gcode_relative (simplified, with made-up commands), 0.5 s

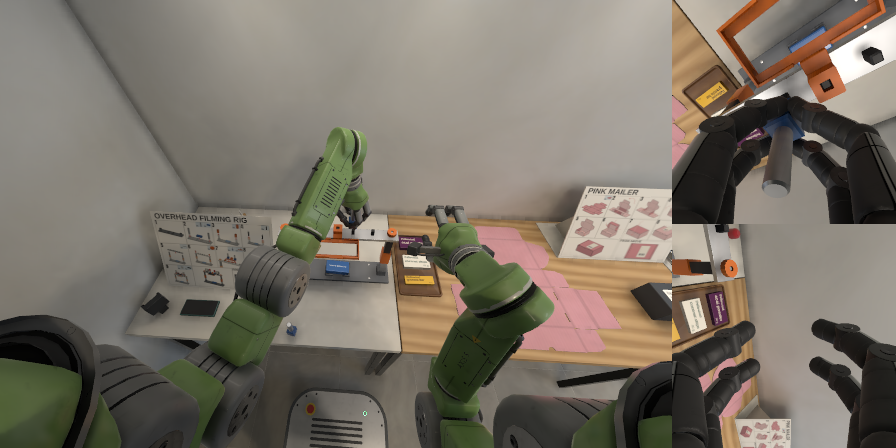R 458 -197 1250, 87 -1 -50, 50 2 87, 45, tips 18 -31 147, 18 31 147, -18 31 147, -18 -30 147. L 574 -16 1121, 4 -12 -99, 54 84 -8, 0, tips 19 9 146, 18 -4 146, -18 -9 146, -18 6 146. Base. Camera 110 4 1665, 63 4 -77, 7 -100 0

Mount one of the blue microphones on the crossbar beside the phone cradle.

T1 G91 G1 X0.0 Y0.0 Z0.0 A0.0 B0.0 C0.0 S45.6
T2 G91 G1 X-1.2 Y-3.4 Z-15.7 A-0.4 B0.1 C-0.4 S0.6
T2 M100 (ring) 0.0 1.0 0.0
